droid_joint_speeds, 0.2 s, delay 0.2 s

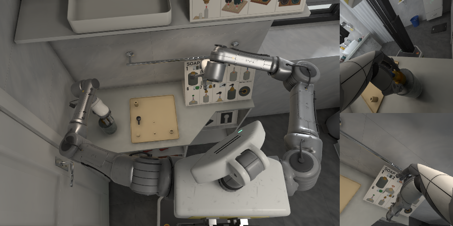R joints 76 35 -65 102 -133 89 -101, 605 8 361, 0 0 -100, 100 0 0, 104, tips 9 -10 133, 25 112 135, 7 113 135, -11 113 131. L joints 22 58 -23 74 94 -103 -121, 473 535 133, 0 0 -100, 59 80 0, 36, tips 14 -24 134, 26 -76 135, 6 -76 135, -11 -46 60. Torso joints 916. Camera -58 169 1388, 41 0 -91, 0 -100 0

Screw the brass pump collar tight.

[0.00, 0.00, 0.00, 0.00, 0.00, 0.00, 0.00, 0.00, 0.000, 0.000, 0.000, 0.000, 0.000, 0.000, 0.000, 0.000, 0.000, 0.000, 0.000, 0.000, 0.06, 0.08, -0.17, -0.01, 0.13, 0.09, -0.02, 0.64, 0.000, 0.000, 0.000, 0.000, -0.010, 0.000, 0.000, -0.010, 0.000, 0.000, 0.000, 0.000, -0.002]
